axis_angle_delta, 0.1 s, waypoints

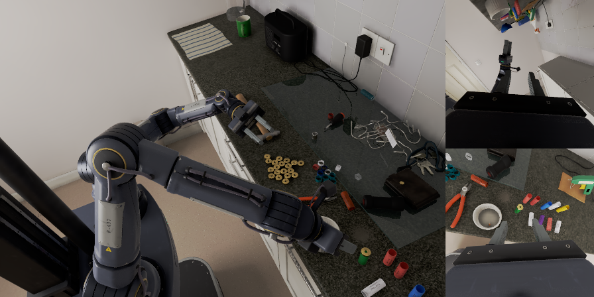R 566 -312 163, 58 -11 -81, 25 -92 31, 53. L 554 37 210, 16 -99 5, 86 16 49, 36. Camera 307 -559 844, 13 68 -72, 92 -35 -17

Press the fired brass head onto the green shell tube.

right position: -0.2 -0.1 0.2; rotation: 0.23 -0.41 -0.88 2.9
left position: 0.1 0.0 0.0; rotation: 0.97 -0.18 0.15 0.6
